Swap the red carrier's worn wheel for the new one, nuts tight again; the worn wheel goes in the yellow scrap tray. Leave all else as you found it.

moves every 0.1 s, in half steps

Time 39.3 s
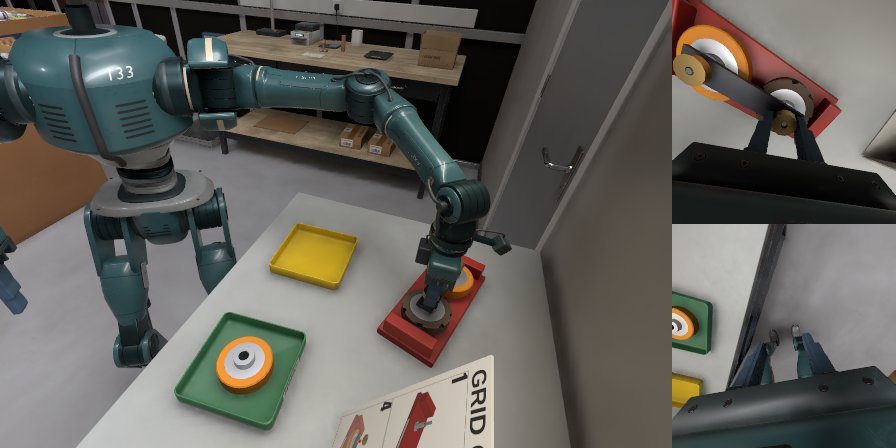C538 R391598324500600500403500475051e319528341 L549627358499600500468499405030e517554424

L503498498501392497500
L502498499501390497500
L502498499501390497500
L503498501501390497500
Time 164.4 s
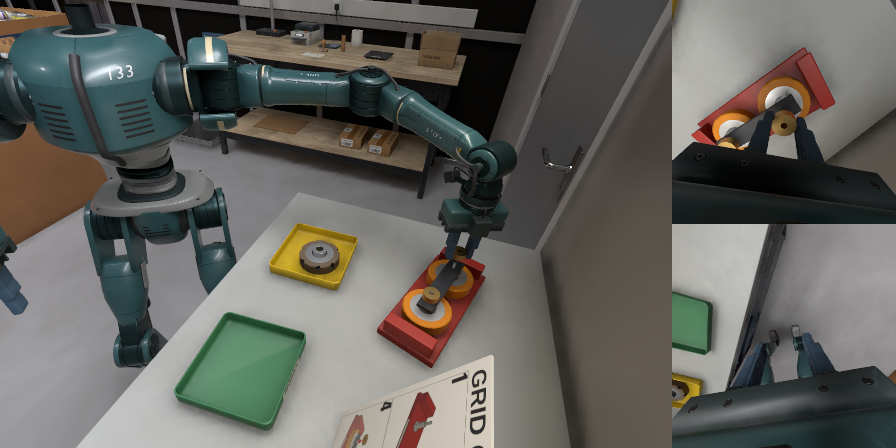C538 R391598324500600500403500475051e319529341 L567621381500600500600500508030e519556438

hold
hold
L501506502500496500500
L501512502500492500500
L500514500500494500500
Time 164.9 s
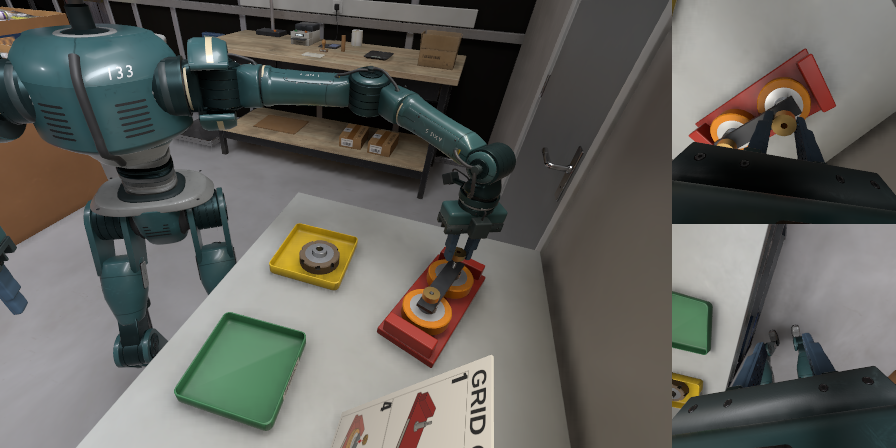C538 R391598324500600500403500475051e319529341 L567623381500600500599500511030e519557438

L500512500
L500512500
L500514500
L500516500
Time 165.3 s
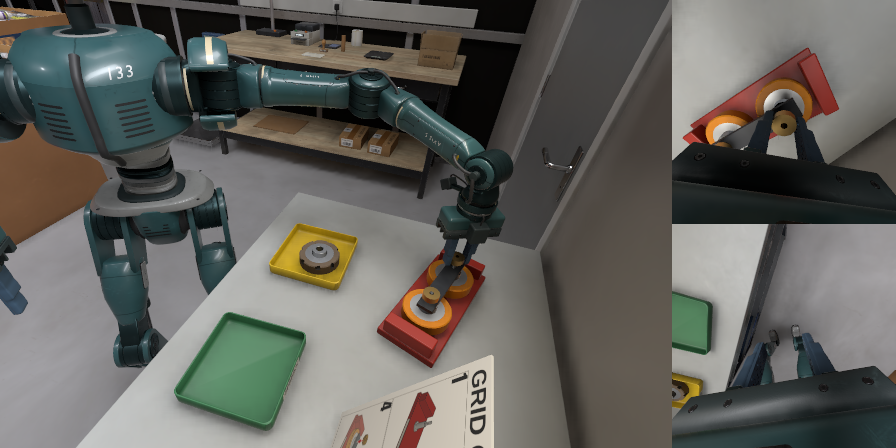C538 R391598324500600500403500475051e319529341 L567626381500600500599500512030e519557437

L500514500
L498508501
hold
hold
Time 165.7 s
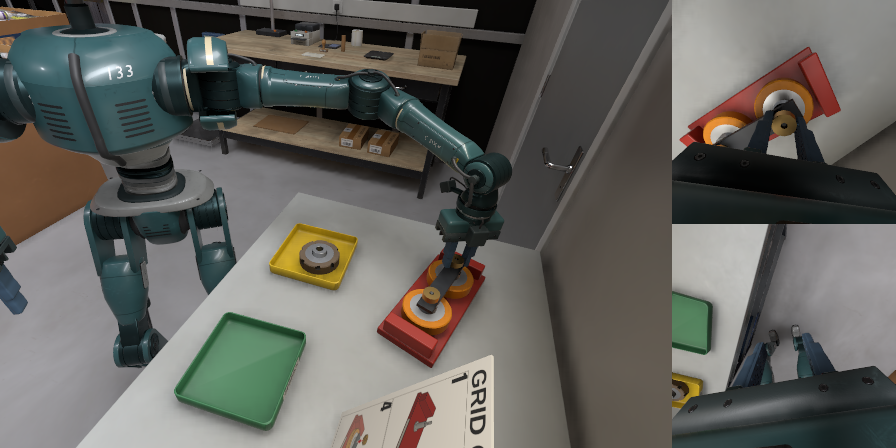C538 R391598324500600500403500475051e319529341 L567627381500600500599500512030e519558437

L498504501501544502500
L498504501501588502500
L498504501501608502500
L498504501501610502500
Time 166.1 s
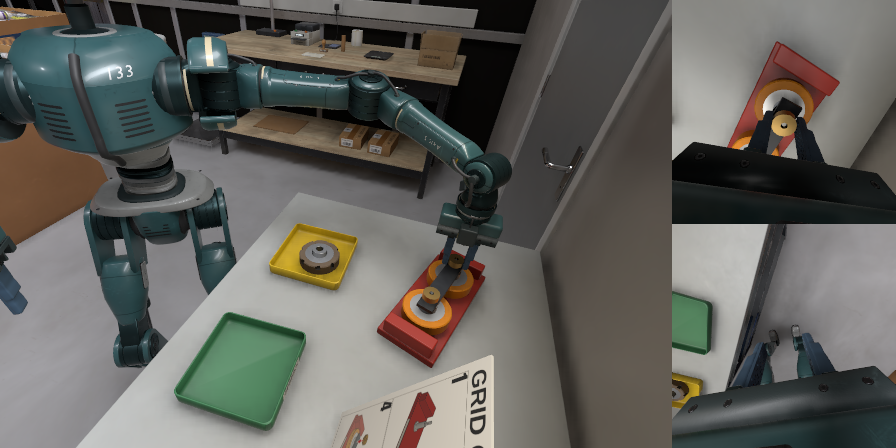C538 R391598324500600500403500475051e319529341 L567627381500600500593500463030e519558437

L498504501501612502500e502496499
L498504501501610502500
L500504500501610502500
L500504500501610502500
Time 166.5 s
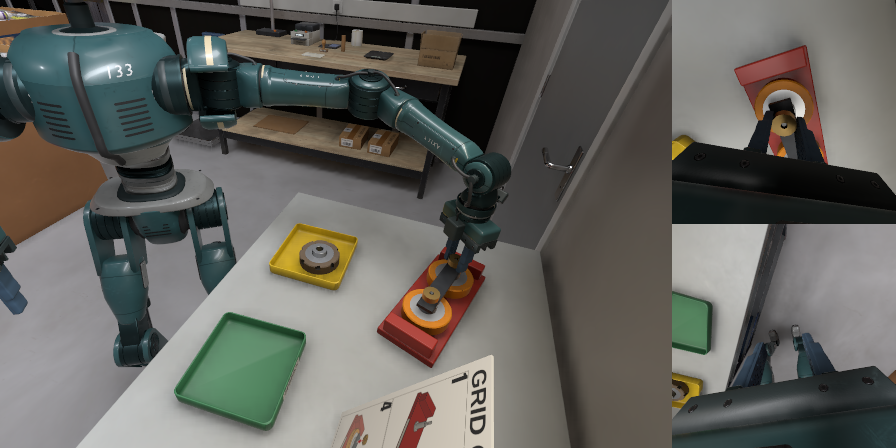C538 R391598324500600500403500475051e319528341 L567627381500600499537499407030e519558437

L500504500501610502500
L500504500503610501500
L500504500503610501500
L500504500503610501500
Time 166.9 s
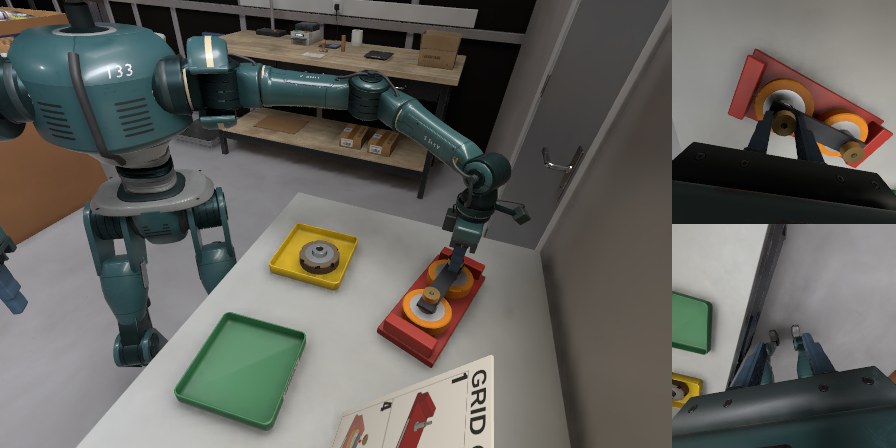C538 R391598324500600500403500475051e319528341 L567627381500600499450499413030e519558437

L500502500501610502500
Re501500502 L500502500501612502500e500496496
L500502500503612501500
L499502498501610502500
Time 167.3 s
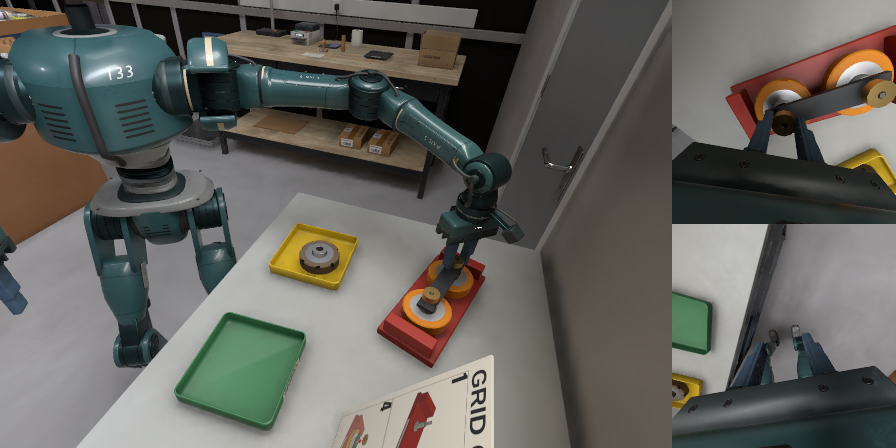C538 R391598324500600500403500475051e319528341 L567627381500600500403500477030e519558437

L499502498501608502500
L499502498501610502500
L499502498501610502500
L499502498501610502500
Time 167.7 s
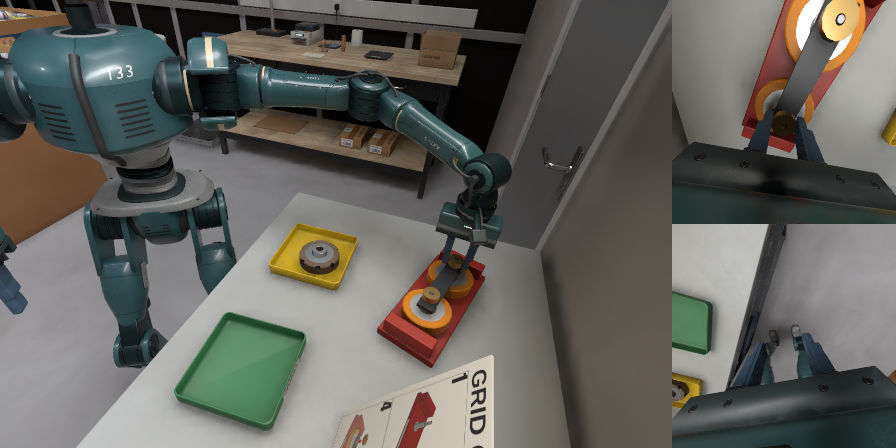C538 R391598324500600500403500475051e319528341 L567627381500600500416500554030e519558437

L499502498501610502500
L499502498501610502500
L499502498501608502500e501496494
L499502498501608502500
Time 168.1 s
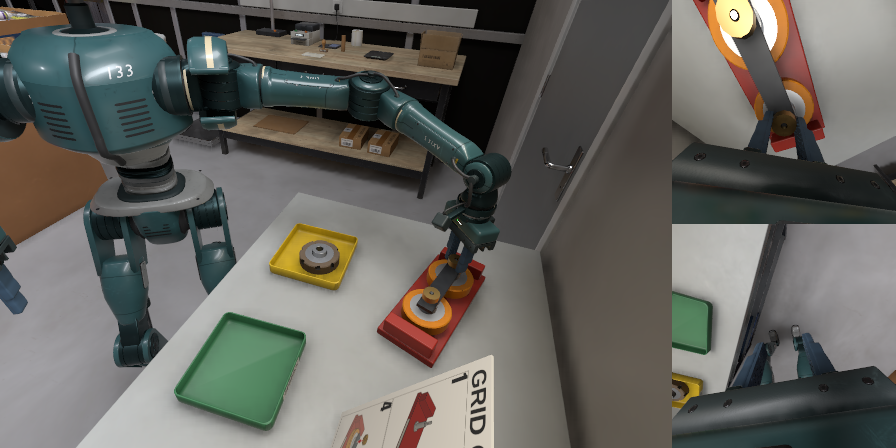C538 R391598324500600500403500475051e319528341 L567627381501600499471501596030e519559437

L499500498501610502500
L499500498503602501500
L499500498503564501500
L499500498503524501500
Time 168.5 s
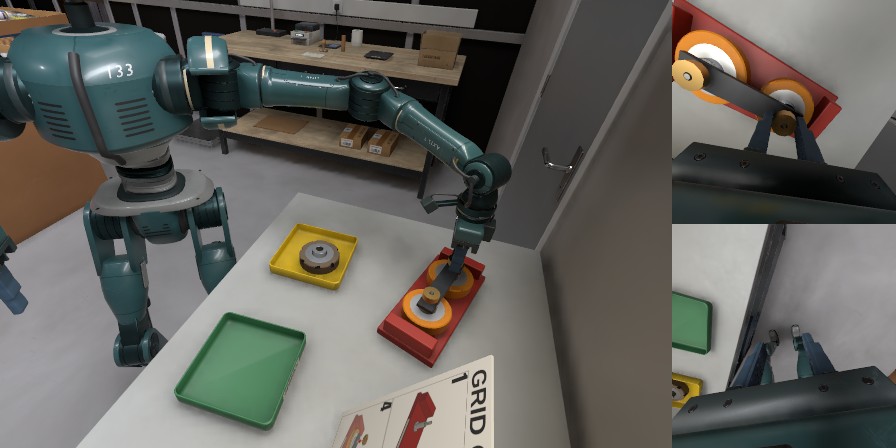C538 R391598324500600500403500475051e319528341 L567627381500600499538501592030e519559437

hold
hold
L499500498501500502510
L499500498501500502508
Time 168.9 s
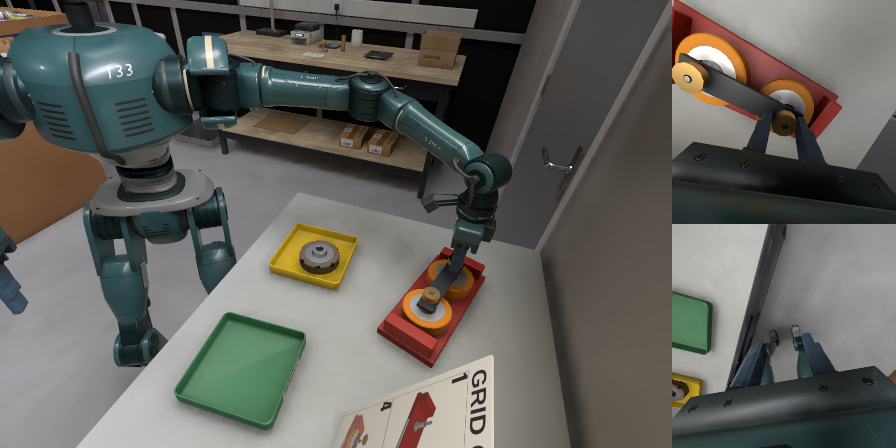C538 R391598324500600500403500475051e319528341 L567627381500600499539501592037e519559437

hold
hold
L501500502502492499500
L501500502501454497500
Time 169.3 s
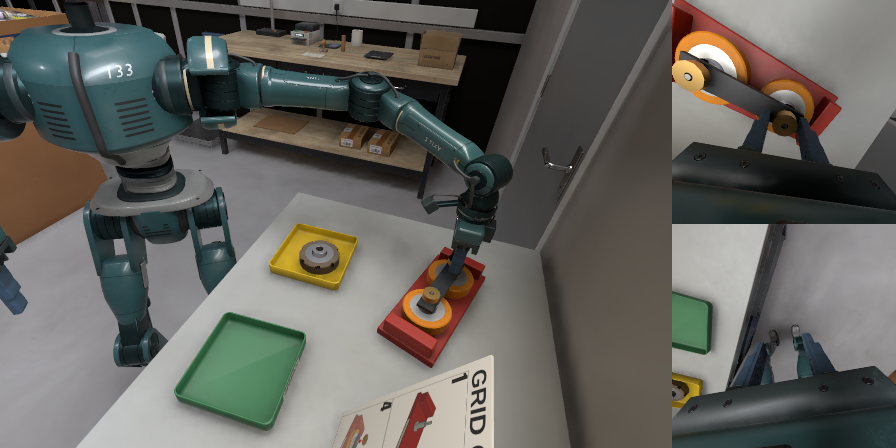C538 R391598324500600500403500475051e319528341 L567627381500600500533500594038e519559436

L500500500499414498500
L500500500500396500500
L500502500500392500500
Re501500502 L500502500499392498500e500494500
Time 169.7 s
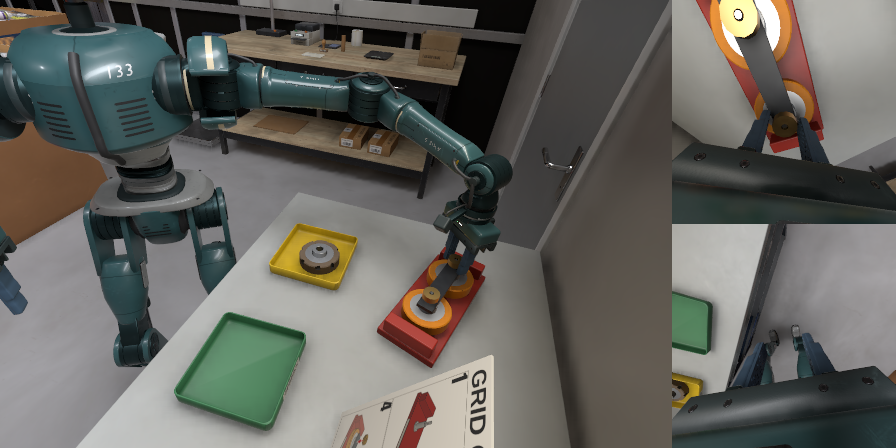C538 R391598324500600500403500475051e319528341 L567628381500600500459500591038e519559436

L500500500499392498500
L500498500500390500500
L498500501500390500500
L500500500500392500500
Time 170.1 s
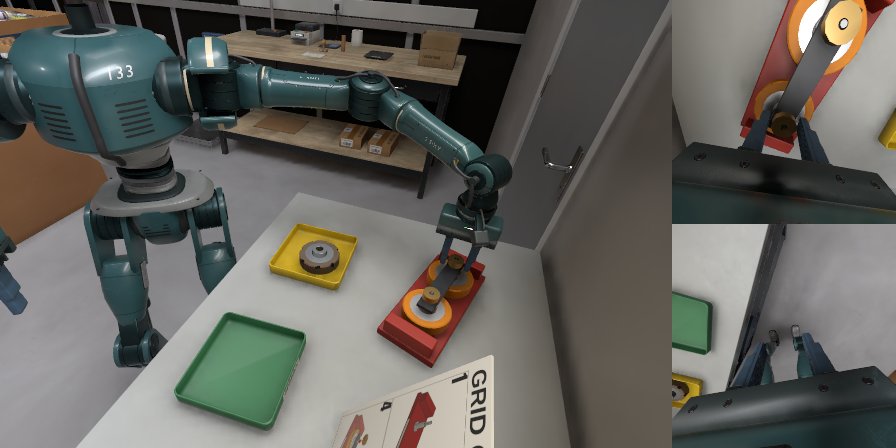C538 R391598324500600500403500475051e319528341 L567628381500600500406500534038e519558436

L501500502502392499500
L500500500501392497500
L500500500499392498500
L500500500499390498500
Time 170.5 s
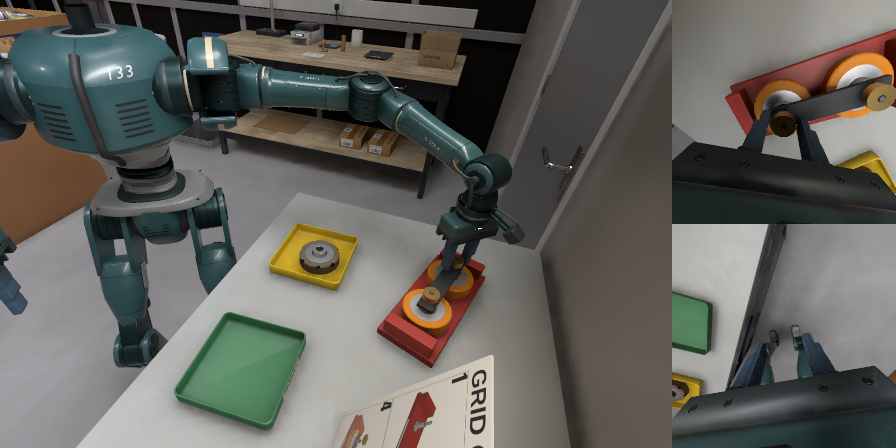C538 R391598324500600500403500475051e319528341 L567627381500600500410500456038e519559437

L500500500500390500500e502494499
L500500500500392500500
L500498500499392498500
L500500500501390497500
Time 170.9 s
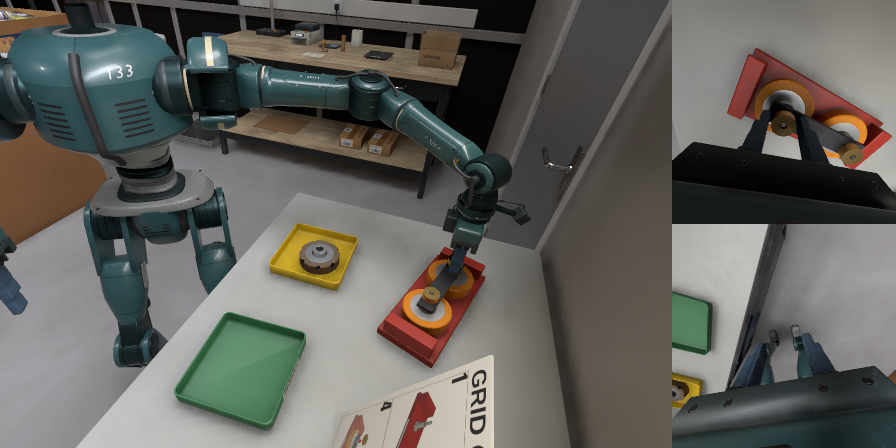C538 R391598324500600500403500475051e319528341 L567627381500600500470500405038e519558437

L500500500500390500500
L500500500500392500500
L500500500500392500500
L500500500500392500500
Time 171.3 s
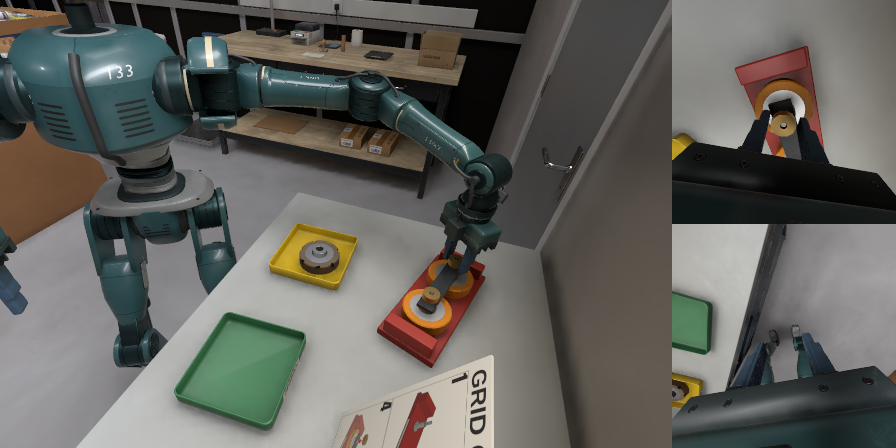C538 R391598324500600500403500475051e319528341 L567627381500600500548500412038e519558437

L500500500500390500500e502494499
L500500500502390499500
L500500500501392497500
L500502500499392498500
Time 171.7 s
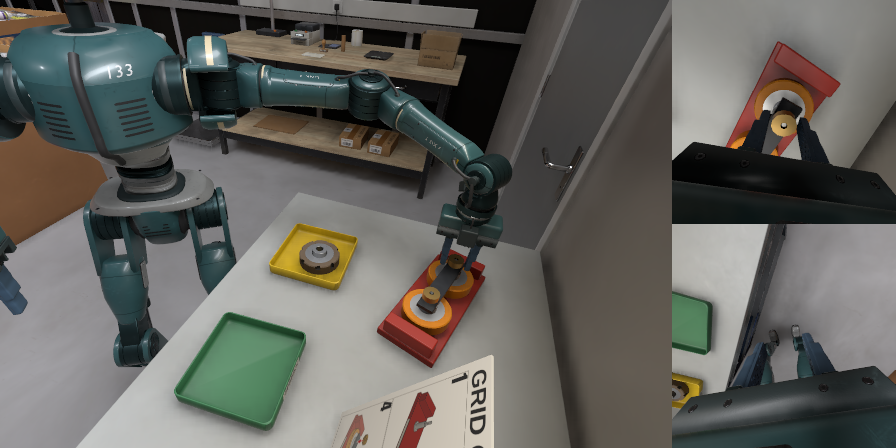C538 R391598324500600500403500475051e319528341 L567627381500600500593500464038e519558436

L500500500499398498500
L500500500500436500500
L500500500500476500500
hold
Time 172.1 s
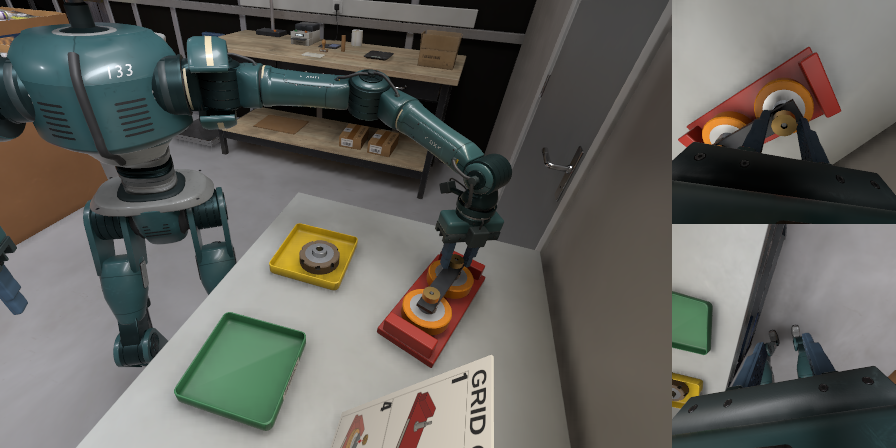C538 R391598324500600500403500475051e319528341 L567628381500600500599500513038e519558437

hold
L500500500500502500462
hold
hold
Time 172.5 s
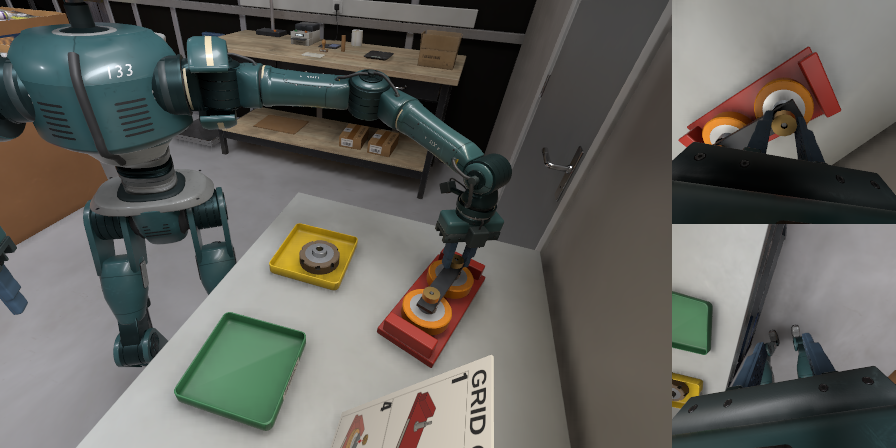C538 R391598324500600500403500475051e319528341 L567627381500600500599500512031e519558437

hold
L500500500500506500500
L500500500501544502500
L500500500501586502500
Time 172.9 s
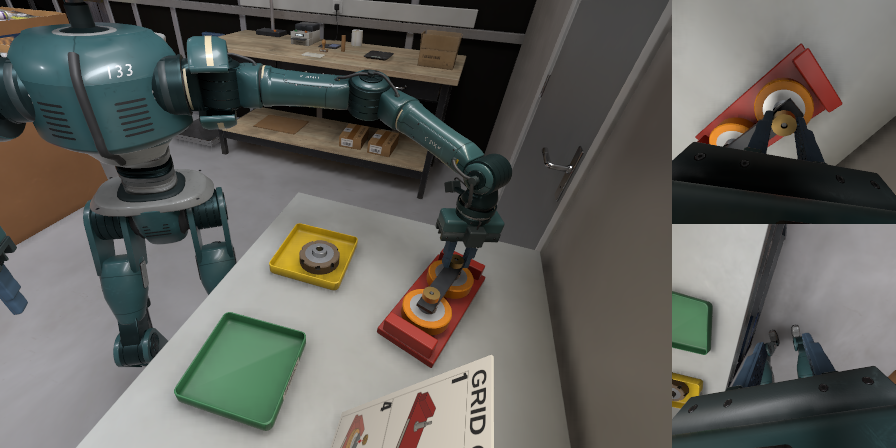C538 R391598324500600500403500475051e319528341 L567627381500600500600500499030e519558436

L500500500501606502500
L500500500501608502500
Re501500502 L500500500501608502500e501494497
Re499508498 L500500500501608502500
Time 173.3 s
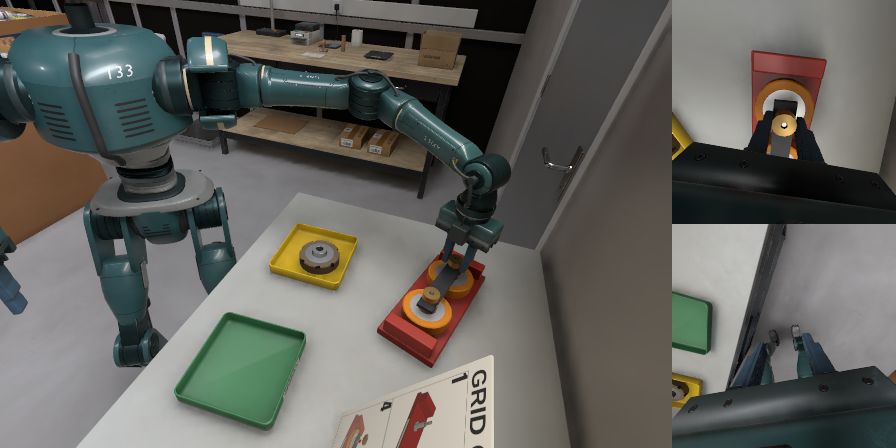C538 R391598324500600500403500475051e319528341 L567628381501600500570499429030e519558437

L500500500501608502500
L500500500501610502500
L502500499501610502500
L502500499502608503500
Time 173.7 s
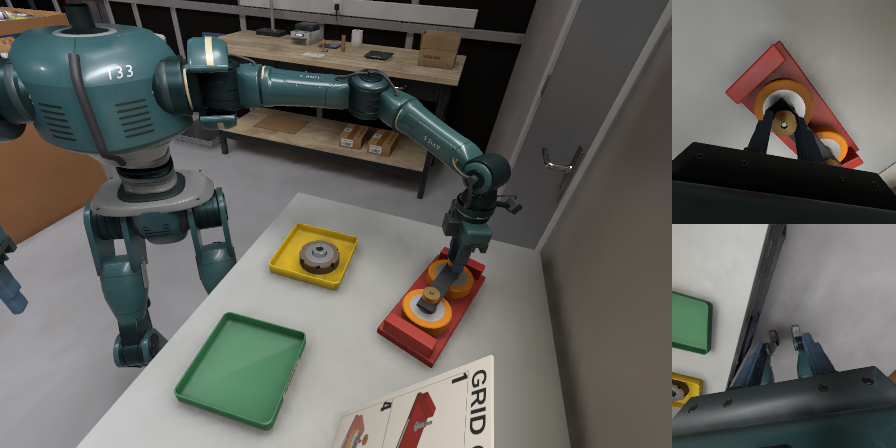C538 R391598324500600500403500475051e319529341 L567628381500600499487499401030e519558437

L502500499501608502500
L502500499500610500500
L502500499500610500500
L501500497500610500500
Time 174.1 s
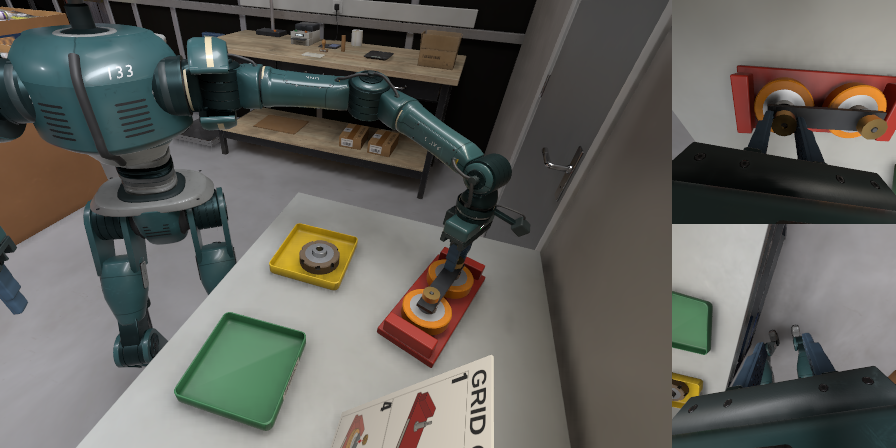C538 R391598324500600500403500475051e319529341 L567628381500600500419500441030e519558437

L501500497500608500500
L501500497501608502500
L501500497501610502500e501496494
L501500497500610500500
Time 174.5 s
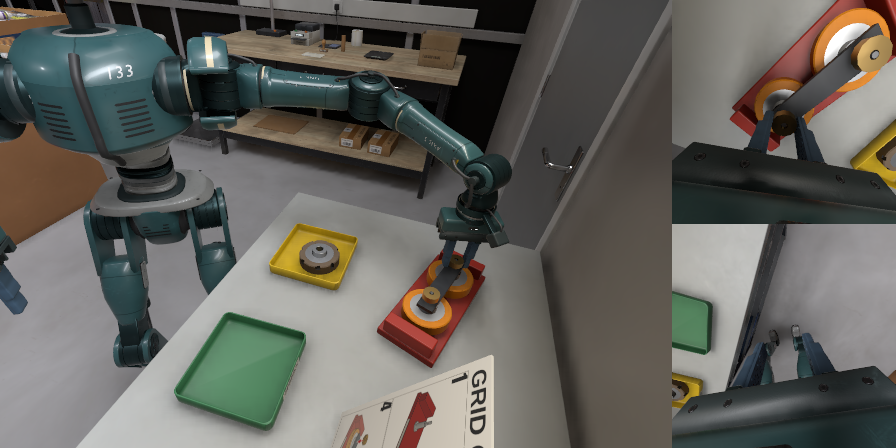C538 R391598324500600500403500475051e319528341 L567628381500600500401500517030e519558437

L501500497499610503500
L499500498499610503500
L499500498501608502500
L499500498501608502500
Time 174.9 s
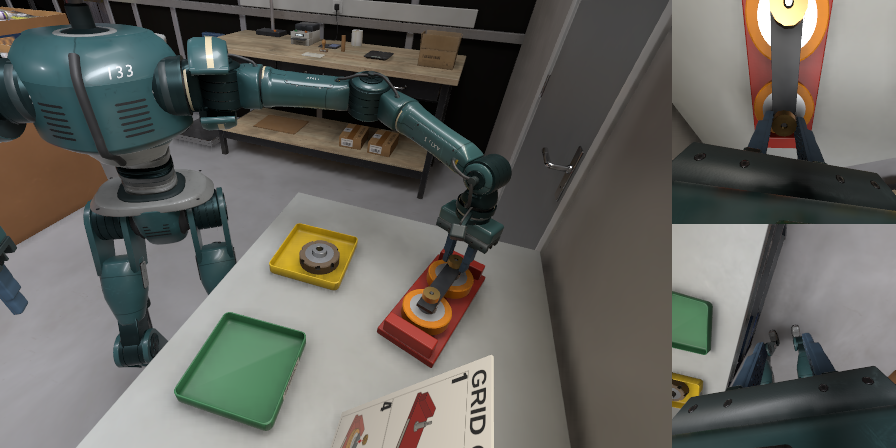C538 R391598324500600500403500475051e319528341 L568628381501600500436500577030e519559437

L499500498499610503500
L499500498501610502500
Re500502500 L499500498501608502500e500496496
L499500498501602502500
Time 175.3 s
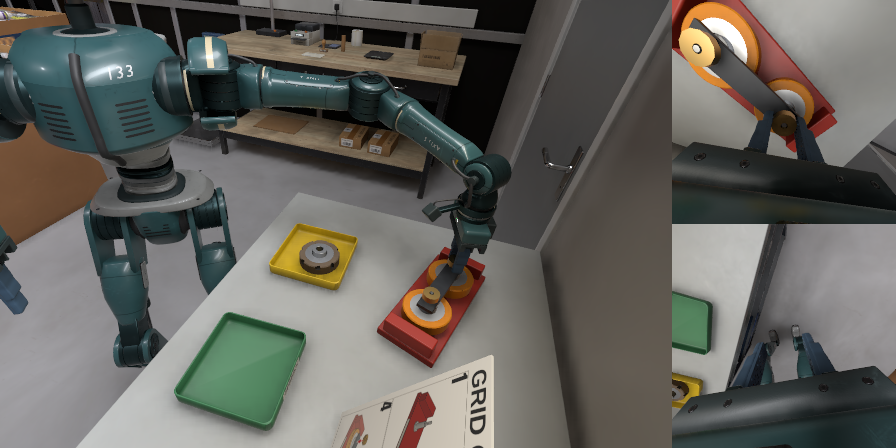C538 R391598324500600500403500475051e319529341 L568628381501600499520500598030e519559437

L497500499501566502500
hold
hold
hold
L497500499501500502510
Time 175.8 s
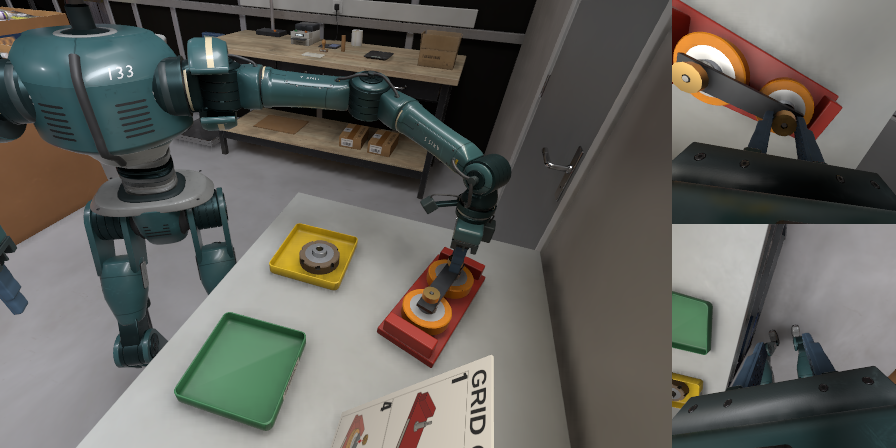C538 R391598324500600500403500475051e319529341 L568628381501600499539500592030e519558437

L497500499501500502508
hold
hold
L501502502500474500500
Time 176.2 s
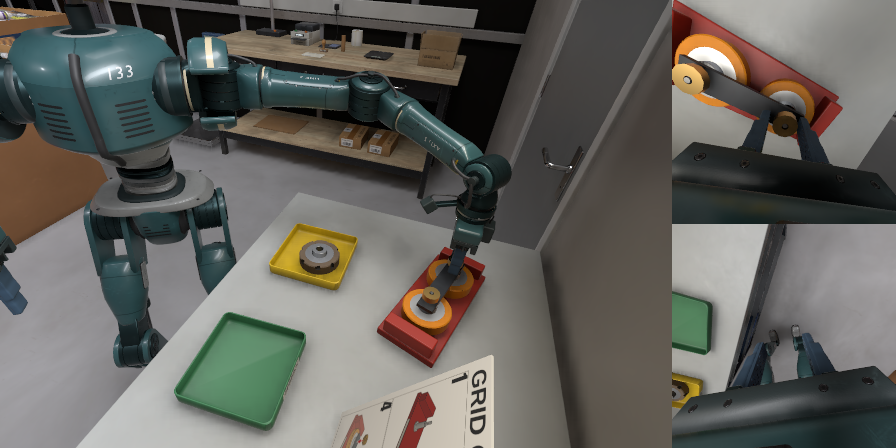C538 R391598324500600500403500475051e318529341 L567628381500600500539500592038e519559437

L501500502502432499500
L500500500502402499500
L500500500500392500500
L500500500499392498500
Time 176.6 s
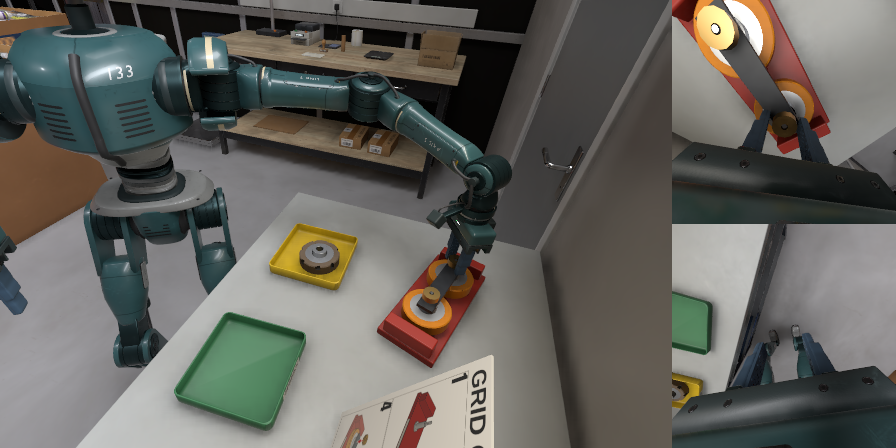C538 R391598324500600500403500475051e318529341 L567628381500600500488500599038e519559436

L500500500499392498500
L500500500500392500500e502494499
L501500502500390500500
L500500500499390498500
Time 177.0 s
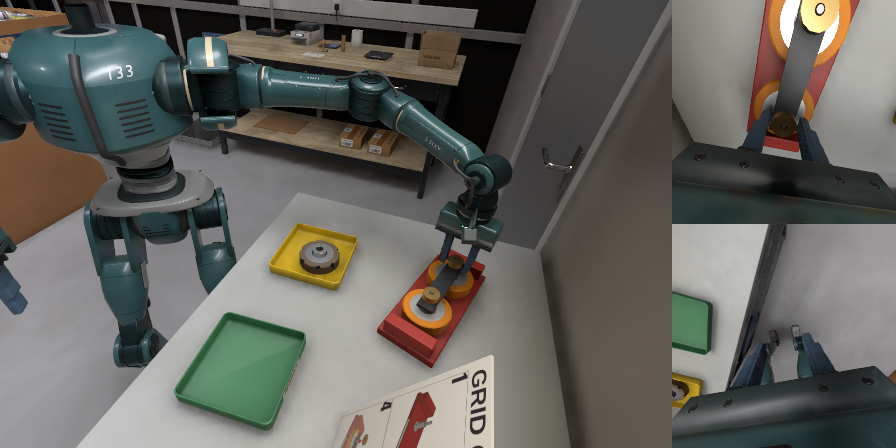C538 R391598324500600500403500475051e319529341 L567628381500600500414500552038e519558436

L500502500501392497500
L500500500502392499500
L500498500500392500500
L500500500499392498500
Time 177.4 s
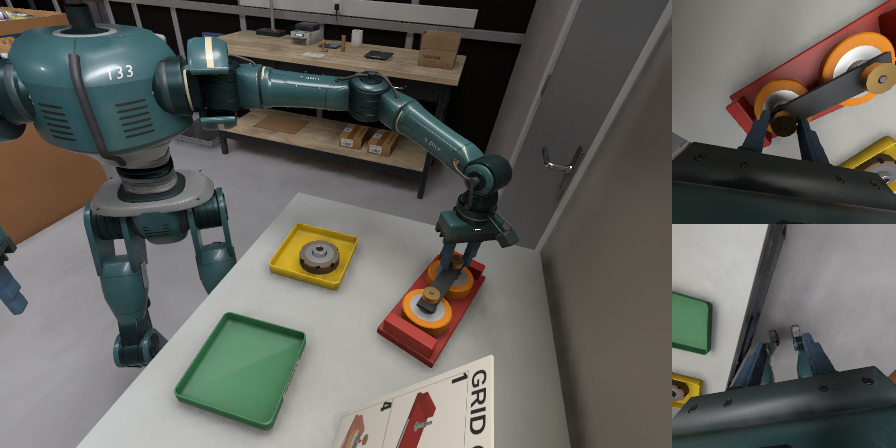C538 R391598324500600500403500475051e319529341 L567628381500600500403500474038e519558436

L500500500499390498500
L500500500500390500500e501494497
L500500500500392500500
L499500498499392498500
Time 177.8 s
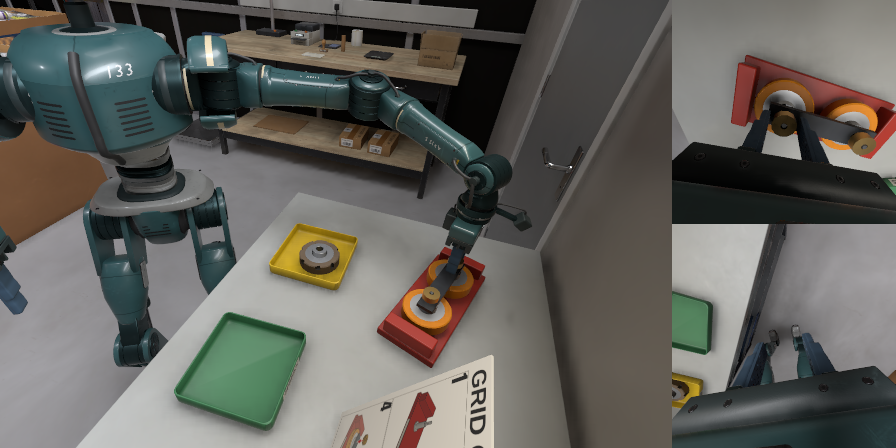C538 R391598324500600500403500475051e319528341 L567628381500600500452500412038e519558436

L500500500501392497500
L500500500502390499500
L500500500500390500500
L500500500500392500500
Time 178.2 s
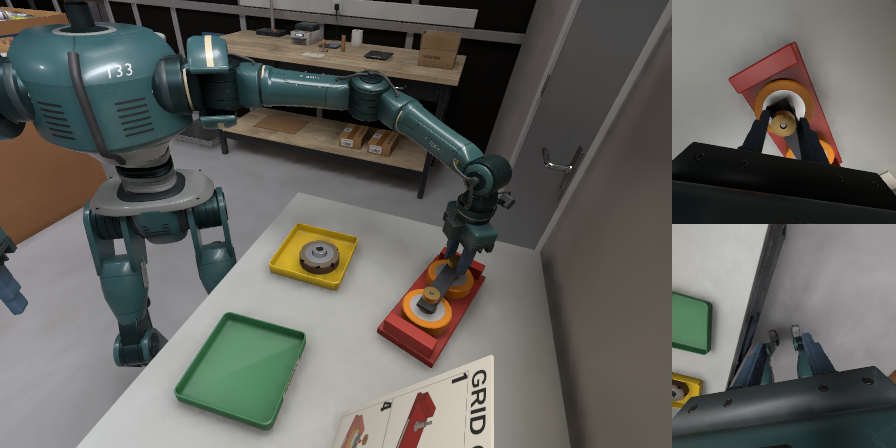C538 R391598324500600500403500475051e319528341 L567628381500600500530500405038e519558436

L500500500499392498500
Re501500502 L500500500499392498500e500494500
L500500500500392500500
L500498500500390500500
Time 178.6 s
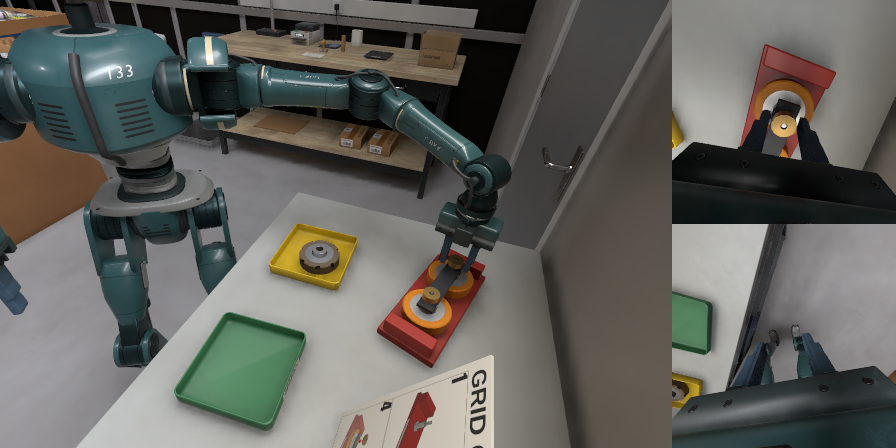C538 R391598324500600500403500475051e319528341 L567628381500600500589500455038e519558436

L500500500500390500500
L500500500500416500500
L500500500500458500500
hold
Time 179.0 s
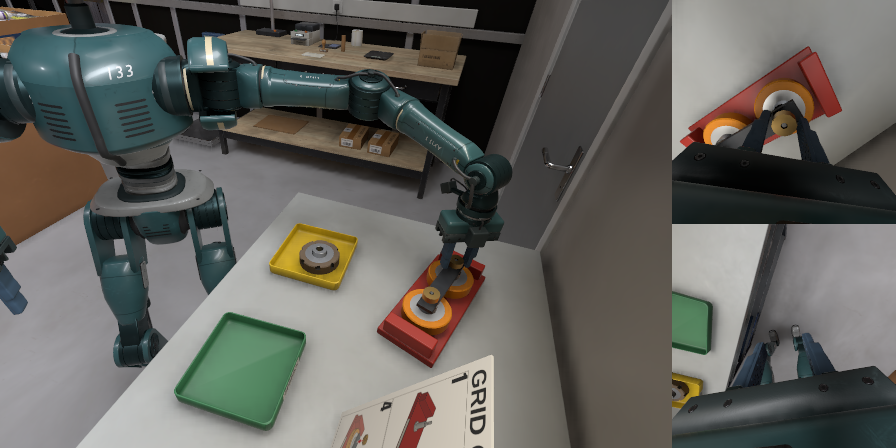C538 R391598324500600500403500475051e319528341 L567628381500600500599500511038e519558436

hold
hold
L500500500500500500462
hold
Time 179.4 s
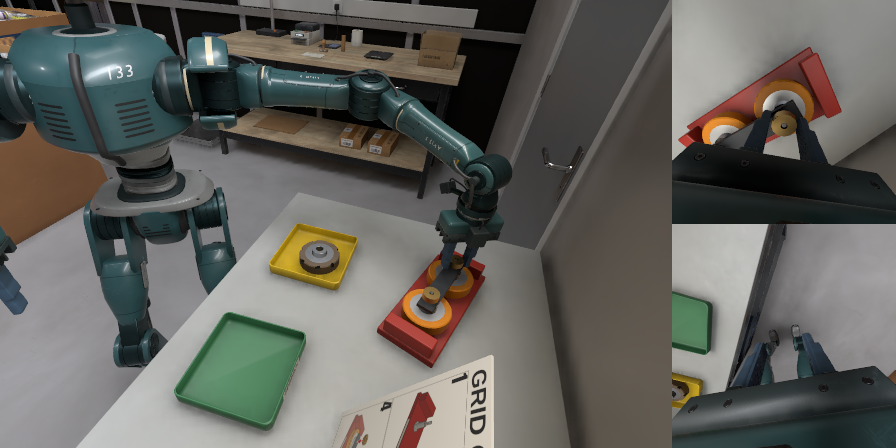C538 R391598324500600500403500475051e319528341 L567628381500600500599500513032e519558436

hold
hold
L500500500500526500500
L500500500500568500500
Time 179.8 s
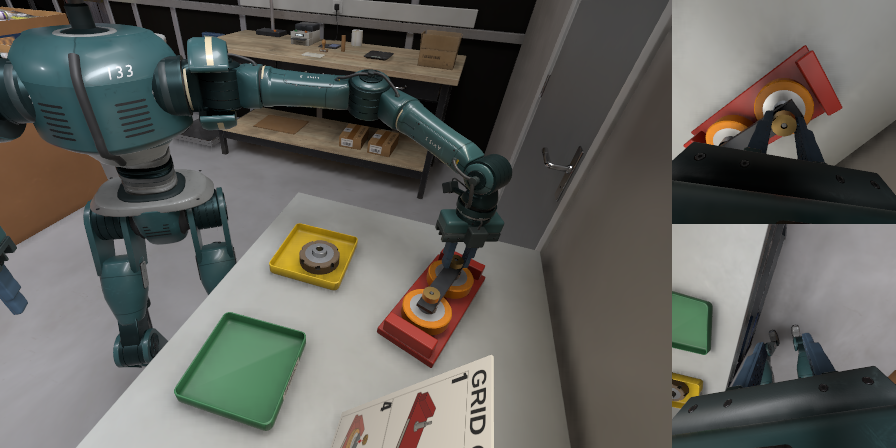C538 R391598324500600500403500475051e319528341 L567628381500600500600500506030e519558436

L500500500500598500500
L500500500500606500500
L500500500501608502500
L500500500501610502500e501496497
